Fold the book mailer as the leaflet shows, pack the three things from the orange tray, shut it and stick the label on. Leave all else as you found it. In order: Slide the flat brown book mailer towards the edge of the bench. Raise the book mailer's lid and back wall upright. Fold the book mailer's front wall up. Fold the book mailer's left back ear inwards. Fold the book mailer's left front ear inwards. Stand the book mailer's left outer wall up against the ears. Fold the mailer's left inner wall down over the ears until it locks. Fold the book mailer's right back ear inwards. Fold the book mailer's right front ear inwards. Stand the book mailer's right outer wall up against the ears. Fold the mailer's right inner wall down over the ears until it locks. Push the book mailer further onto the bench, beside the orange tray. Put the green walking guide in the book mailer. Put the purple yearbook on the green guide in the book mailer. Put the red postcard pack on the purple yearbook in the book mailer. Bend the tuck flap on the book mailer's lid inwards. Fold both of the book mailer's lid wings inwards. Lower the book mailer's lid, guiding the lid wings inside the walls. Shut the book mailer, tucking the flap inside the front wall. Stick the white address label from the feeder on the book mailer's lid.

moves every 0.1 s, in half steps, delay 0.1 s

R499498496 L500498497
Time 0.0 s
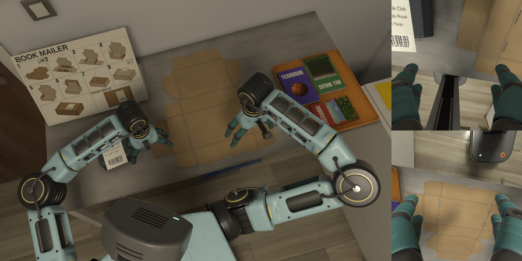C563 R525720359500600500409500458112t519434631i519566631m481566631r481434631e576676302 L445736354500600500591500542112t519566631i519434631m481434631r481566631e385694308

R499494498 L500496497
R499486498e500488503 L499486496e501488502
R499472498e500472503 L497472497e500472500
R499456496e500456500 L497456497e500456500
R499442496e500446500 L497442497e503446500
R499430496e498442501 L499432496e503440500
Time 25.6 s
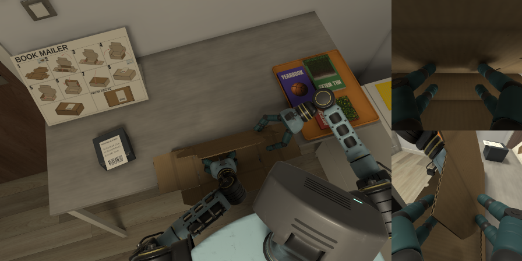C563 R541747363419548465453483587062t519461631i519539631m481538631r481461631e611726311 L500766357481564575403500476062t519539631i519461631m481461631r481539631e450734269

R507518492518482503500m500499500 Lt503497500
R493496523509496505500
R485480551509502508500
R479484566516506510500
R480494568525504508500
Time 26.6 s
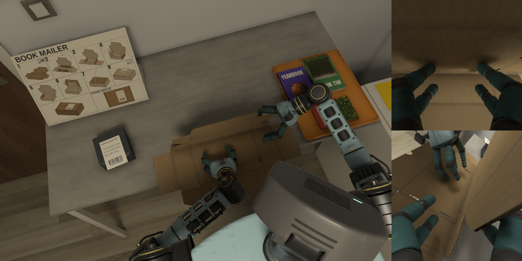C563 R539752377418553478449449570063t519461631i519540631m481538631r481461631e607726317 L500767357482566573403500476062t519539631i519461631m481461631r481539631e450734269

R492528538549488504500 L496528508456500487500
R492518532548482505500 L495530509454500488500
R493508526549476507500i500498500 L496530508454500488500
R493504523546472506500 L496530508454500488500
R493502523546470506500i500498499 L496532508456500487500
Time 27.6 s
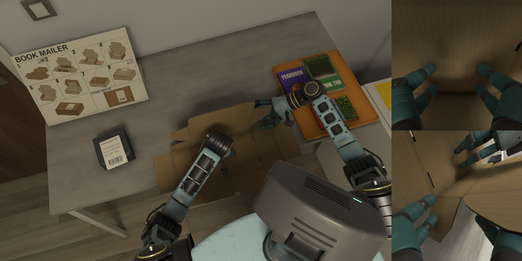C563 R536756388418555487444418506062t519461631i519539630m481539631r481460631e604724322 L499769361495598521403500477062t519539630i519460631m481461631r481539631e458730286

R473496517544470516500
R469498512536474519500i500499501 Lt501498501
R468500508527480524500r500501499
R466502502520482528500i500500501r500502499
R467504501514484527500 Lt500498500
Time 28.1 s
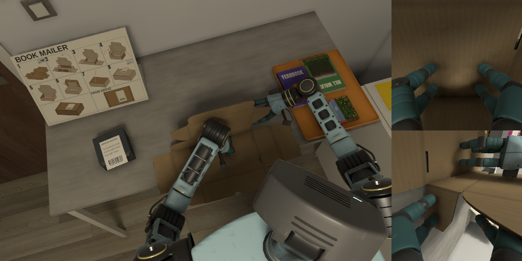C563 R531756391413548485457413475061t519461631i519538631m481539631r481460631e599723325 L499769361497599511403500477062t520539632i519461631m481461631r481539631e461728291

R474504500509488521500 Li500497501
Ri500501500r500501500 Lt500497500
hold
Rr500499501
hold
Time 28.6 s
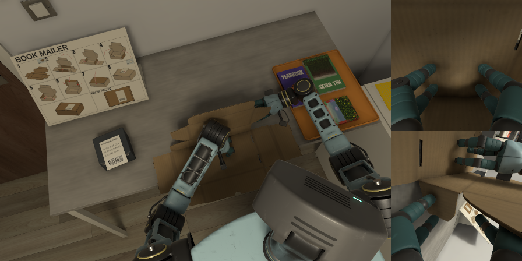C563 R527756391410539481469411467062t519460631i519539631m481539631r481462630e594723328 L499769361498599511403500476062t519539631i519461631m481461631r481539631e461728291

Rt500501500 Lt500497501
R501500502502500499500
R520492509512498490500
R545482520525492483500
R565474527535490477500
R575472529538486474500
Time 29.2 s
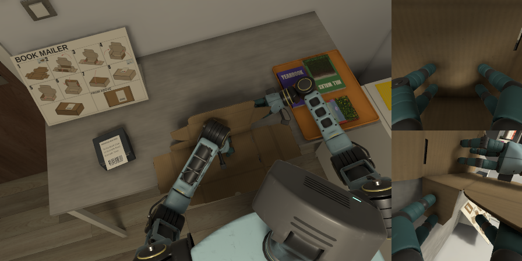C563 R530755392412543482466414462062t519461631i519539631m481539631r481460631e596722328 L499769361497599511403500476062t519539631i519461631m481461631r481539631e461728291

R583472526541484477500 Lt500498500i500497500
R589472518542480482500
R588476491543478480500
R581478457542474476500
R567482415542474466500
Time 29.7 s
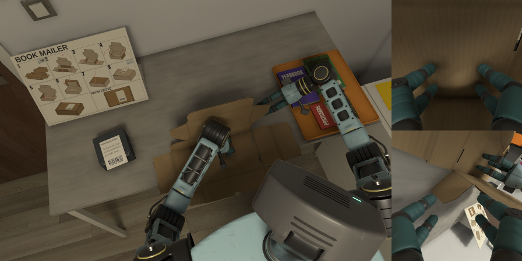C563 R547750396421561488460434436061t519461631i519539631m481539631r481460631e607718328 L499769361497599511403500476062t519539631i519461631m481461631r481539631e461728291

R556484382540474457500 Lt499498501
R547488358541474452500
R534496349539472450500 Li500497502
R506514348541464452500
R477536351543458452500 Lt500497501
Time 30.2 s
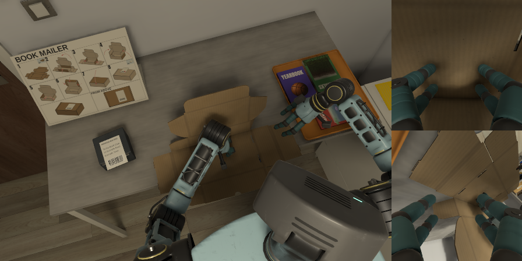C563 R559748375444583498458469415061t519461631i519539631m481539631r481460631e627716311 L499769361497599511403500475062t518539631i519461631m481461631r481539631e461728291

R452552356545454453500e524492457
R438558363543454455500e496516470
R424560371542454456500e463544483
R413560383544456459500e436564488
R413554403549462465500
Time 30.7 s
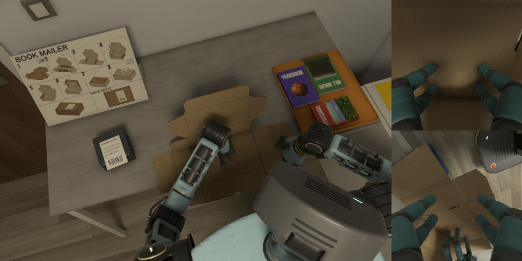C563 R552758346474596513482508402061t519461631i519539631m481539631r481461631e632715302 L499769361497599511403500475062t518539631i519461631m481461631r481539631e461728291

R421546422555468473500
R432538439562472481500
R440534451564474487500
R445528464562478491500 Lt501497501
R451522481556480493500
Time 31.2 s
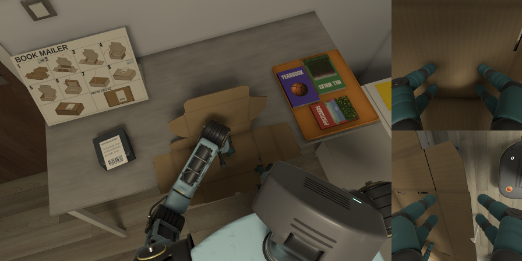C563 R537768331487589544508545411061t519461631i519539631m481539631r481461631e620726297 L499769361497599511403500475062t518539631i519461631m481461631r481539631e461728291

R460508512544486498500
R471490537531492500500
R483466539510496500500 Lt500498501
R491446530493498498500
R493434529481500495500
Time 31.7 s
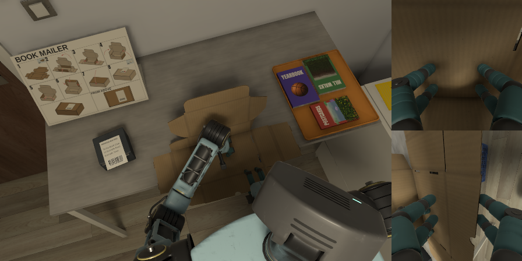C563 R530768333485574566517568428062t519461631i519539631m481539631r481461631e615729297 L499769361497599511403500476062t519539631i519461631m481461631r481539631e461728291

R492432535474500493500
R488438548471500493500i500496500m500496500 Li500498500
R485448558471500493500i500494500m500494500 Lt501498500
R483462568472500494500
R481478575474500493500i500493500m500493500
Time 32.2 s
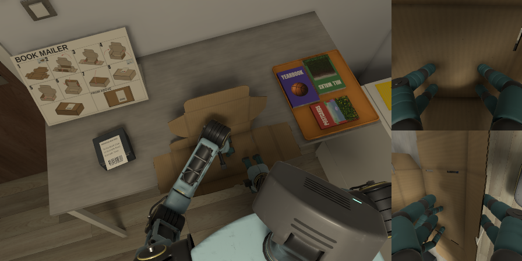C563 R528756340488584553520555419065t519461631i519543631m481543631r481461631e608731303 L499769361497599511403500476062t519539631i519461631m481461631r481539631e461728291

R481498578475500495500i500492500m500492500 L500524497502500499500
R479514576478500495500m500492500e454500535
R481532572479500496500i500493500m500492500 Lt500499501
R485540564482500497500
R489534547i500495499
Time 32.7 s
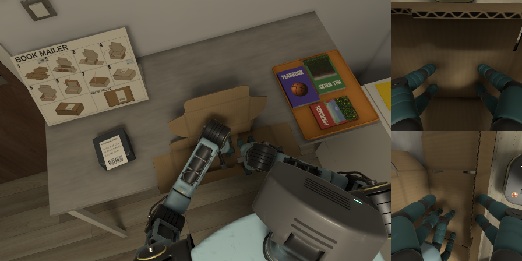C563 R525756354491592538522539411061t519461631i519538631m481538631r481461631e598731311 L499769361497599511403500476062t519539631i519461631m481461631r481539631e461728291

R496520524492500499500m500497500
R503502500485500497500i500498500m500498500
R512490483474500493500i500499500m500498500 Li500498502
R517492473463500489500m500499500
R519500469457500488500i500501500m500501500 L497524497
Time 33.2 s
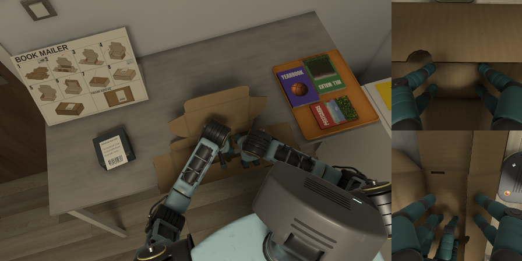C563 R524759357493596527523528407058t519461631i519535631m481536631r481461631e594731314 L499769361497599511403500476062t519539631i519461631m481461631r481539631e461728291

R517512471454500488500i500502500
R515522475452500488500m500501500e484492521 Li500498501
R510534484453500487500i500502501m500501500e488486533
R505540491457500488500m500501500e490480539
R502538496465500492500e492482532
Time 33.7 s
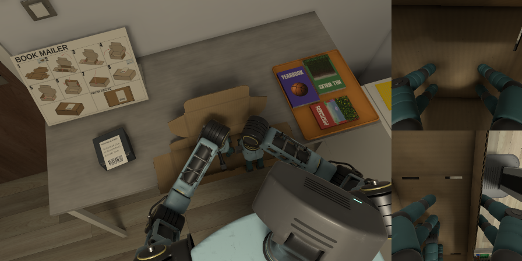C563 R528761351501600497524497403060t519461631i519538631m481538631r481461631e590730318 L499769361498599511403500476062t519539631i519461631m481461631r481539631e461728291

R502534499476500496500e498486523
R501530502485500497500e501490517
R501528502490500498500e501492514
R500520503e502494512 Lt500499500i500499500
R501518502t500499500
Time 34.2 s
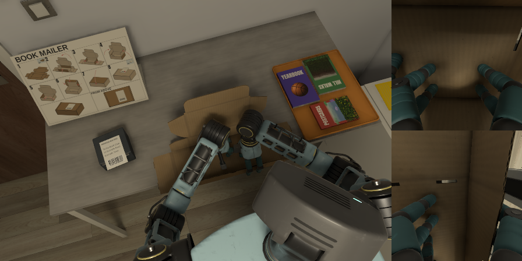C563 R528768350505598480524480405061t519462631i519539631m481539631r481462631e590727323 L499769361498599511403500476062t519539631i519461631m481461631r481539631e461728291

Rt500498500i500500499
hold
Rt500497501m500500501
Rt500496501i500499500r500497501
R502516499 L499518498t501500501
R502518499t500495501r500496501 L493496495
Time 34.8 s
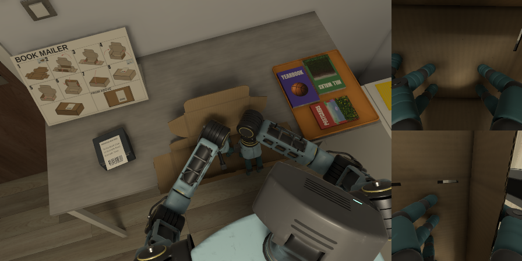C563 R528768351504598481524481405060t519463631i519539631m481540632r481463631e590726324 L499769361497599511403500475062t518539631i519460631m481461631r481539631e461728291

R502522499m500499500e501496504 L481474492
R502524499t500494501r500495501e505494509 L447462486503500495500
R502526499t500493501e504492512 L412458481502500490500i500501500
Rt500492501r500494501e502494506 L385468475501500486500t499500500
Rt500491501m500498499r500493501 L369476472502500483500
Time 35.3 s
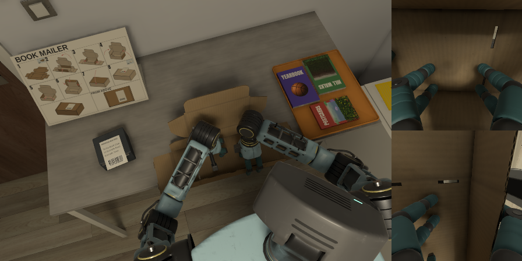C563 R528768351504598482524482405059t519464631i519539631m481540632r481464631e591725325 L490764358501599512403504476063t519539631i519460631m481461631r481539631e456729288

L362480470502500483500i500501500
Rt500490501r500492501 L361480471501500486500
R502526499490500498500t500489501 L362474476503500495500
Rr500491501 L368466483505500506500
Rt500488501r500490501 L379462500505500516500
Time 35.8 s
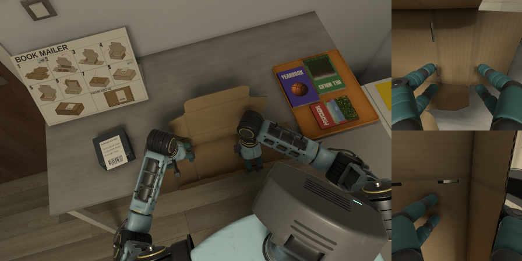C563 R528768351504598483523482404059t519464631i519539631m481539631r481464631e592725325 L463759353510598515404513476062t518539631i519461631m481461631r481539631e439727276

Rm500499500 L392460523508500522500
Rt500488500r500490501 L417470562509498518500
Rt500487500r500489501 L440484598510498512500
L462500616513498503500
L481516616515498496500
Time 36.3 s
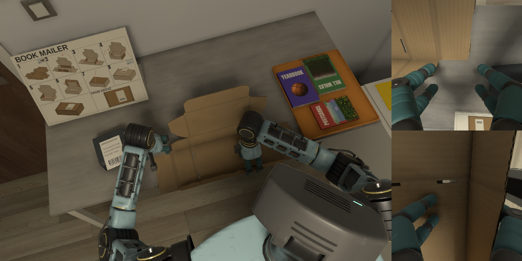C563 R528768350504598483523482404060t519463631i519539631m481539631r481462631e592725325 L445753361500598521403505476062t518539631i519461631m481461631r481539631e431722278

Rt499487500r500489501 L505540591519498485500
L525560559522498477500
Rt499486500 L539560504524498475500
Rr500488501 L545546453522498480500e510544407
Rm500500501 L551528420517498486500
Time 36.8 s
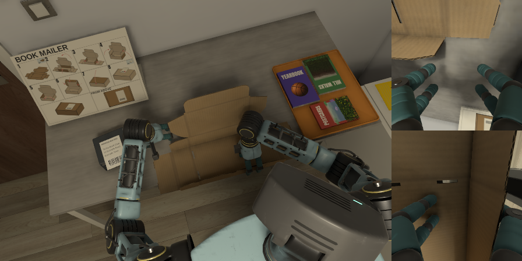C563 R528768351504598483523482404060t519463631i519539631m481539631r481462631e592725325 L447760374510594533405519476062t518539631i519461631m481461631r481539631e435722283

Rt499485500 L557516408
Rr500487501 L571510419
L587506439502500499500
Rt499485500m500499500 L600504471
L605504500
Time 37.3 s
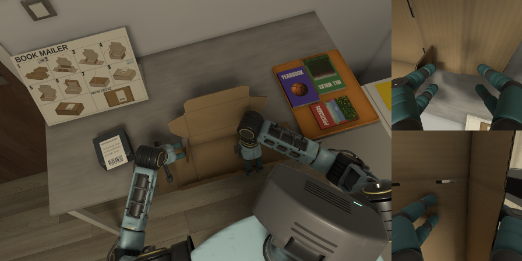C563 R528768350504598483523482404061t519462631i519539631m481539632r481461631e592725325 L460762357514591539406524477061t518539631i519461631m481461631r481539631e436728265

L594506527494500502500
R501528504 L577504541494502505500
L549502538494502505500
L520502522495502504500m500497500
L482502491488502502500m500496500e497500503
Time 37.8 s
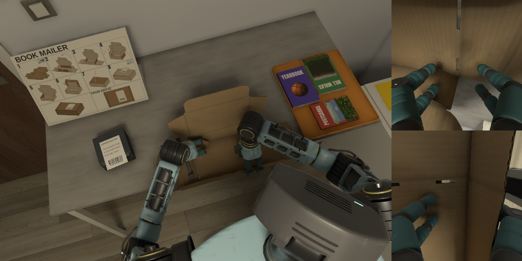C563 R528768350504598483523482404061t519461631i519539631m481539632r481461631e592725325 L476763360512592537405522476061t518539631i519461631m481463631r481539631e443731271

L449504459479504499500e476494483
Rm500499499 L424502435472506500500m500497500e459490466
L412500420469506500500
L407500408472504500500m500499500
L411500397473504499500m500501500
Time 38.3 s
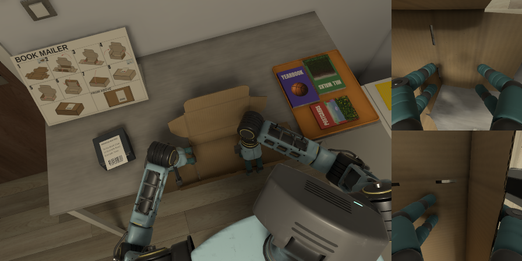C563 R528768350504598483523482404061t519461631i519539631m481539631r481461631e592725325 L465762350512596523405518476061t518539631i519461631m481459631r481539631e439729268

L426502387477504498500
L447504381483504498500e463472394
Rt499485499 L479508378489502499500m500501500e478472384
L508510383e492472385
L541508410e504484417
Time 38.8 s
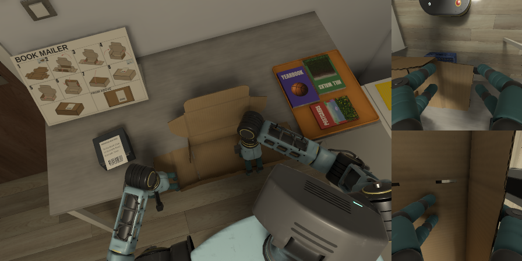C563 R528768350504598483523482404062t518461631i519539631m481539631r481461631e592725325 L454763326514598513404517476061t518539631i519461631m481460631r481539631e430725249

L559506449e516500459
Rt500487500m500500501 L553504506
L537504552m500494500
L526506589m500485502
Rt500494500i500497500m500497500r500495501 L526508608m500476503
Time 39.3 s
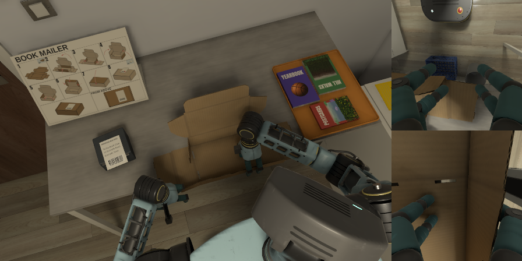C563 R528768350504598483522482404064t518458631i519539631m481539631r481460631e592725325 L461762320514598512404516475061t518539631i519461631m481482627r481539631e432724242

Rt500506500i500488500m500488499r500510500 L538508613m500467504
Rt500515498i500478496m500478496r500522496 L556508607m500459505
Rt500516498i500477495m500476495r500523495 L575506589m500455503
Rt500509500i500484497m500481497r500511498 L581496565497502503500m500467498
Rt500504501i500490498m500488498r500498501 L578494532496502501500m500481496
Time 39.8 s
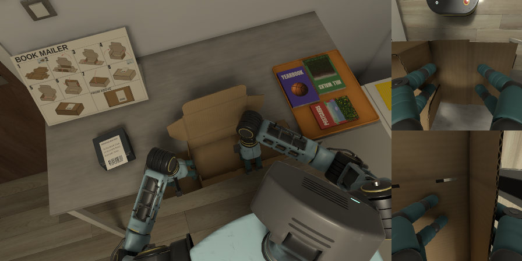C563 R528769351505598482523481405048t519468629i519532630m481534631r481480628e592725325 L470763340514598510404516475061t518539631i519461631m481452631r481539631e437730263

Rt500497502i500496500m500494500r500490503 L569496506494502499500m500495499e541512528
Rt500495502i500498500m500497500r500489502 L550500495i500497500m500515502
Rt500493502i500499500m500498500r500490501 Lm500520503
Rt500492502i500500501m500499500r500489502 L513502497499500498500i500497500m500517502
Ri500501500m500499500 Li500497500m500509500
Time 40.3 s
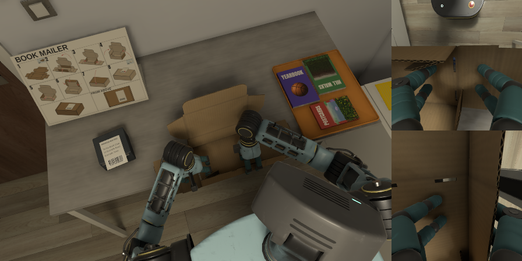C563 R528769351505598481523480405046t518471629i519533631m481535631r481475629e591725326 L480763341514599508404516476061t518539631i519462631m481454631r481539631e444732270

Rt500491502m500499500r500489502
Rm500499500 L500500503
Ri500501500m500499500r500488502 L494500499m500501500
L469498484503496497500
Rm500499500 L441500465507492492500
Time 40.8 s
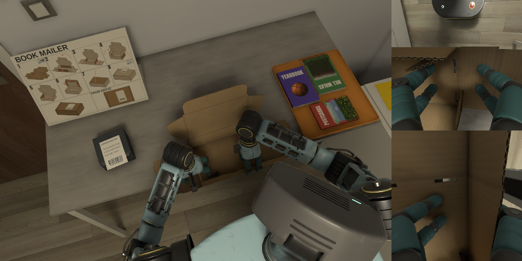C563 R528769351505598481523480405048t518470629i519535631m481537631r481475629e591725326 L480762340515599508404516476063t518539631i519460631m481460631r481539631e445732270

L418502443512490483500
Rm500499500 L410504427517490473500
L409508414523492461500i500500499e466458324
L410512408526494453500i500501500e488448317
Rt500490502 L421518415527494447500e514450339
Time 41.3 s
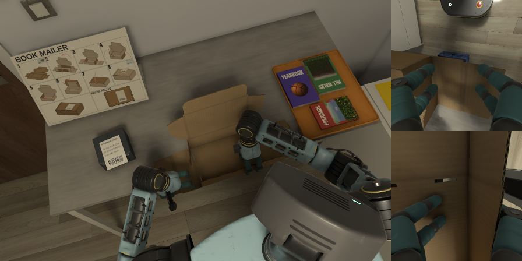C563 R528769351505598481523480405049t518470629i519536631m481537631r481475629e591725326 L465763327531593519411535473063t518539631i519460631m481461631r481539631e436728248

L432526426526496446500e529460376
L446532436523496443500i500501500e536476417
L454538447522496441500e535492451
L467550460519496444500e533508484
L479564474518498446500
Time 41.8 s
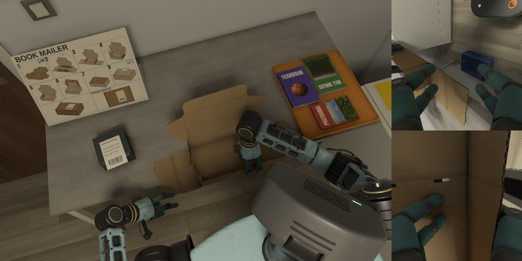C563 R528769350505598481523480405049t518470629i519536631m481537631r481474629e591725326 L453768313564570533433571480062t518539631i519461631m481461631r481539631e440721224

L490580488517500451500
L496590498515500455500
L499588508511500460500
L498578520509498467500
L493554539505498478500
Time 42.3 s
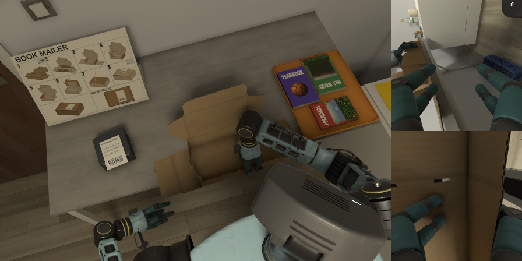C563 R528769350505598481523480405049t518470629i519536631m481537631r481474629e591725325 L451783311583541539461591488062t518539631i519461631m481461631r481539631e444727231

L489526553
L492490548499500498500
L497462531498502504500
L500436516496502511500
L505418509493504516500
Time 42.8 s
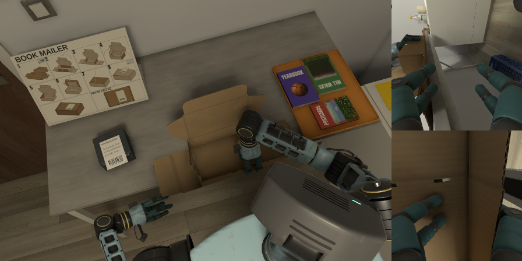C563 R528769350505598481523480405049t518470629i519536631m481537631r481474629e591725325 L450784318585535540467594490062t518539631i519461631m481461631r481539631e442730242

L513406510491508520500
L523402512492512522500
L531400516493514523500
L538402521495516525500
L538416528506524526500
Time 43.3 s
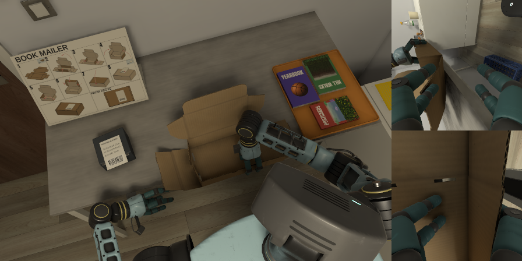C563 R528769350505598481523480405049t518470629i519536631m481537631r481474629e591725326 L453766320581549532452587488062t518539631i519461631m481462631r481539631e439726234

L535434536518532529500m500498499
L532450546528536529500
L533460553531536526500m500496500
L537464568526530523500m500496500
L544468580518520519500
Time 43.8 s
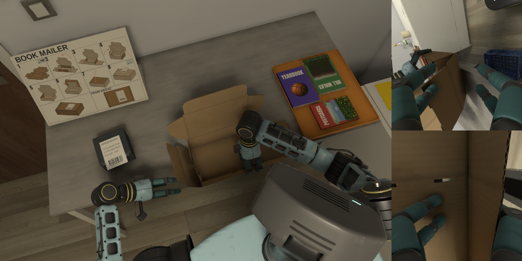C563 R528769350505598481523480405049t519470629i519536631m481537631r481474629e591725325 L460754327576561524435576511062t518539631i519461631m481462631r481539631e433724238

L555472587502500512500m500497500
L564480582487482506500m500497500
L568490568476468502500
L566498552470462498500
L563506539468460498500
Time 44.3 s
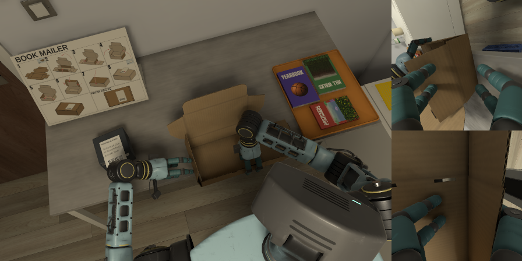C563 R528769350505598481523480405049t518470629i519536631m481537631r481474629e591725325 L471749341570567524430571505062t518539631i519461631m481460631r481539631e433727253

L560512529470462501500m500499501
L550516524474472513500
L539522520480482529500i500501500m500501500
L529528517483492539500t500495499i500508499m500510499r500491499
L524532517484496547500t500487498i500520497m500521497r500480497e509500552
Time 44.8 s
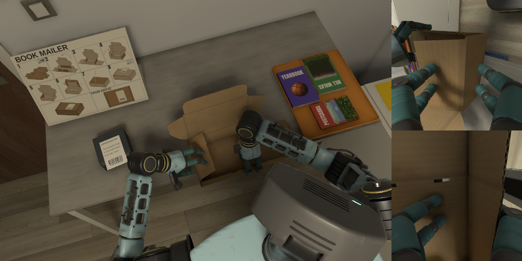C563 R528769350505598481523480405049t519470629i519536631m481537631r481474629e591725325 L481752346559577525426564478059t518538631i519463631m481459631r481539631e437729259

L519536513484498547500t500479496i500530493m500532493r500469492e513500554
L514538511485500545500t500499501i500501501m500501501r500501501
L512536508487500541500i500492502m500491502
L513536507489500537500t500509502i500487503m500485503r500513503
L508534507489500534500t500504500i500490502m500489501r500507501
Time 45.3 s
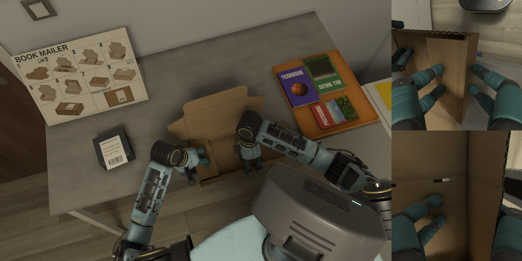C563 R528769350505598481523481405050t518470629i519536631m481537631r481474629e592725325 L483759347533593517411537472043t518531631i519471630m481472631r481529631e439729269

L504530505490500532500t500495500i500497501m500498501r500496500
L500526503490500532500t500492499i500511499m500511499r500489498
L500524503490500529500i500513498m500513498r500489498
L500522503491500528500t500495499i500513498m500512498r500491498
L497520503492502525500t500496499
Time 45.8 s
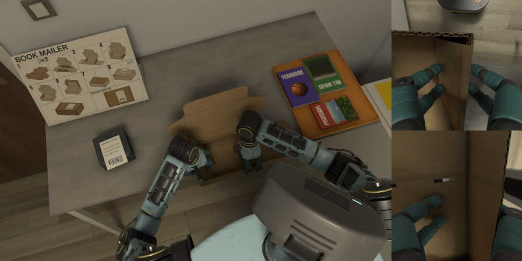C563 R528769351505598481523480405049t518470629i519536631m481537631r481474629e591725325 L484764347512599511406515470038t518526631i519472631m481474630r481525630e441728276

L497516503492500522500t500496499m500506499r500494499
L497514503494500518500t500494499i500508499m500508499r500491499
L496512501494500515500t500494499i500510498m500510498r500490498
L496512501496500511500t500493498i500511497m500511497r500489497
L496508501t500493498i500511497m500511497r500487496
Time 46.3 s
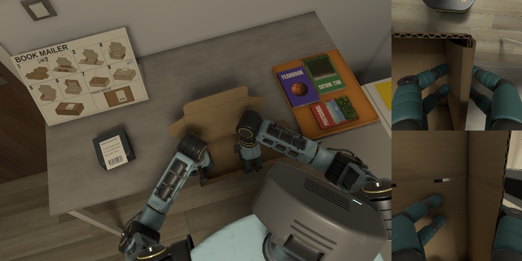C563 R528769351505598481523480405049t518470629i519536631m481537631r481474629e591725325 L482767347499600507405501470022t518519629i519482629m481482629r481519629e443728281

L494506502t500493499i500511497m500512497r500487496
L493506501t500493498i500512496m500513496r500486495
L490504500t500493498i500513495m500514495r500485495
L490504500499500498500t500492497i500515494m500516494r500485494
L489504499i500517494m500518493r500484494
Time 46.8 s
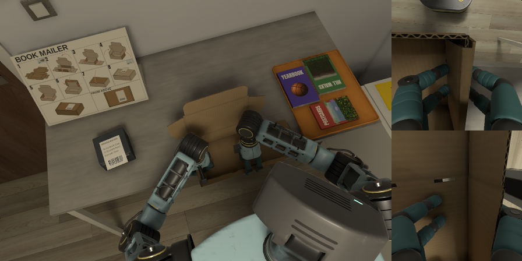C563 R528769351505598481524480405049t518470629i519536631m481537631r481474629e591725325 L482767347497600506405499470018t518517629i519482629m481483629r481516629e443728281

Lt500492497i500518493m500519492r500484493
L492504499500500500500i500518493m500519492r500484493
Lt500493497m500519492r500484492
Lt500493497i500515493r500484492
Lt500490497i500515493m500517492r500481491
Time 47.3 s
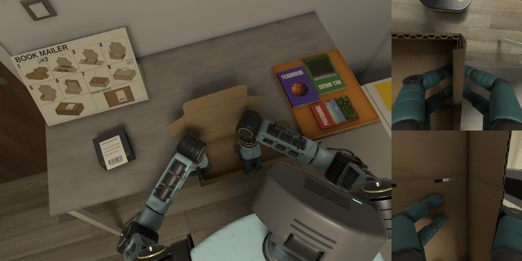C563 R528769351505598481524480405049t518470629i519536631m481537631r481474629e591725325 L481767346498600506405500470005t518511627i519490627m481490627r481511627e442728280

Li500516493m500519492r500480491
Lt500490496i500517492m500520490r500479490
L500500503t500489496i500519491m500522489r500479489
Lt500489494i500520489m500522487r500478487
Lt500488494i500521488m500523486r500477486
L500500503502500499500t500491496i500516492m500519490r500481490
L500492500513500503500t500495498i500512495m500514493r500486493
L502482499523500507500t500497499i500508497m500511495r500489495
L502472496539500513500t500498500i500506498m500509497r500491496
